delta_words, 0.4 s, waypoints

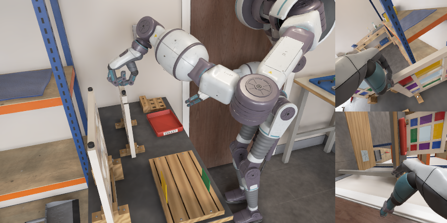R 160 793 1412, -45 69 57, -78 1 -62, 119, tips 21 -14 152, 30 130 154, 6 130 154. L -197 435 901, -5 100 -1, 96 5 26, 0, tips 23 -51 129, 28 -65 132, 9 -54 81. Base. Camera 774, -2 53 85, 100 4 0

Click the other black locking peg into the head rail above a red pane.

R right 0t500500500i500500500m500500500 L left 5 down 10 away 9 open 25t500524503i498475503m499499512 B500500500
